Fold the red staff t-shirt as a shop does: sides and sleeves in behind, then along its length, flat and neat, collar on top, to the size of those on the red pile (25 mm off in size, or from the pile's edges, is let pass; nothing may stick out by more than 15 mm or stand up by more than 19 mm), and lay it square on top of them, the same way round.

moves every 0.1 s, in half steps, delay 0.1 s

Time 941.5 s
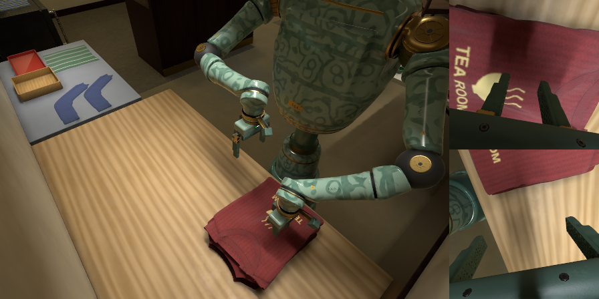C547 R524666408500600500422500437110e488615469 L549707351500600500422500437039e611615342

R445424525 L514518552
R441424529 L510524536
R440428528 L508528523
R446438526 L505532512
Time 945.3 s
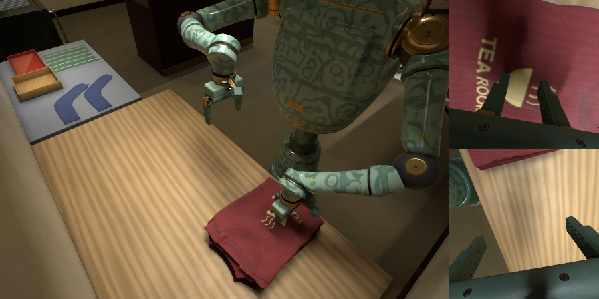C547 R503640417500600500422500438110e474594482 L554711361500600500422500437039e613619344

L555486491
L562492489
L564496490
L564502488
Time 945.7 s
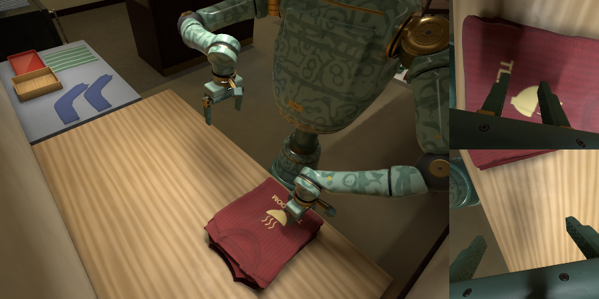C547 R503640417500600500422500438110e474594482 L565708359500600500422500437039e623616341

L564510488
L555516491
L542522494
L526530497
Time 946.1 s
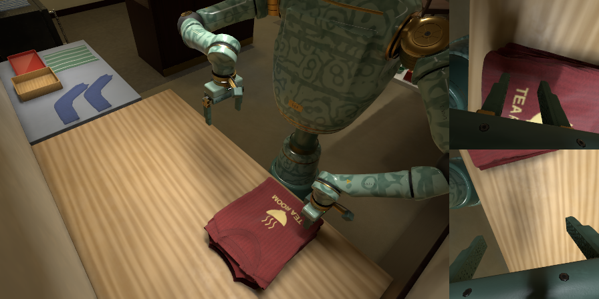C547 R503640417500600500422500438110e474594482 L577711357500600500422500437039e633614340

L513536498
L504532501
L500522500
L502512501
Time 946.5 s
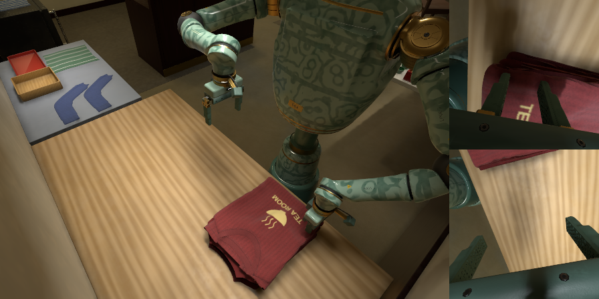C547 R503640417500600500422500438110e474594482 L580718357500600500422500437039e634616341

L501504502502500501500
hold
hold
hold
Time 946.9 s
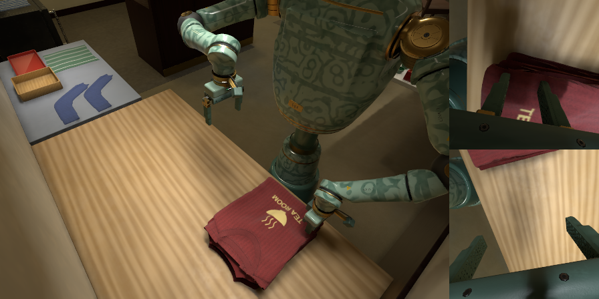C547 R503640417500600500422500438110e474594482 L580719357500600501422500437039e634617342

L500500500
L500506500
L500510500
L502510501
L500508500
hold
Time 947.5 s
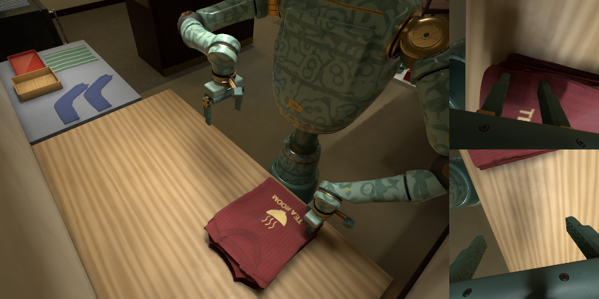C547 R503640417500600500422500438110e474594482 L580720357500600501422500437039e633618342

L502504501
hold
hold
hold
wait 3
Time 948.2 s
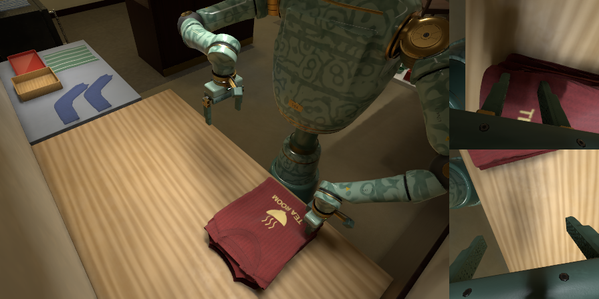C547 R503640417500600500422500438110e474594482 L580720357500600501422500437039e633618342

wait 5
L500494500
L498486499
L496470499
L492452498
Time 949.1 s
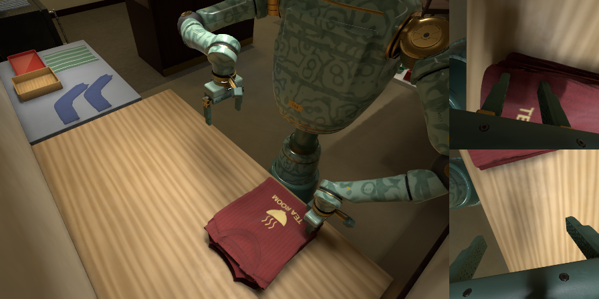C547 R503640417500600500422500438110e474594482 L580718357500600501422500437039e634617342

L489442495
L488446492
L493466494
hold
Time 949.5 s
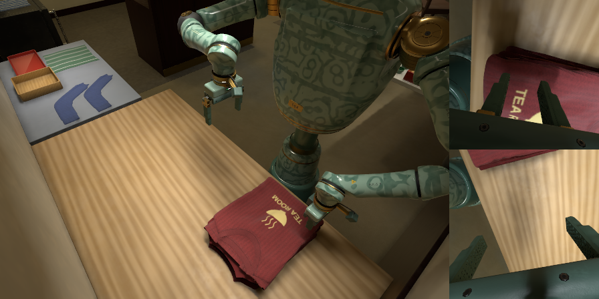C547 R503640417500600500422500438110e474594482 L577707355500600501422500437039e636612339

hold
L500500500
L498496499498500499540
L490476493498500499540
L482456484500500500540
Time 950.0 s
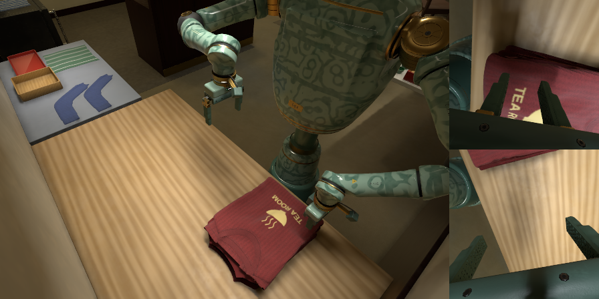C547 R503640417500600500422500438110e474594482 L577706355500600500422500437054e636611338

L475448478500500500531
L469448476
L466450473
L462452468
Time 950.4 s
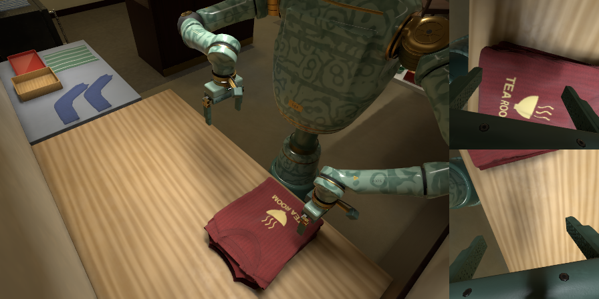C547 R503640417500600500422500438110e474594482 L572696351500600500422500437110e635607336

L456454464
L453456463
L453462461
L456468464
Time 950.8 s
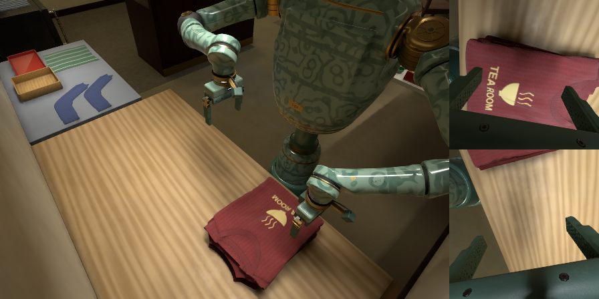C547 R503640417500600500422500438110e474594482 L564686343500600500422500437110e630603334

L468478474
L480486484
L490494491
hold
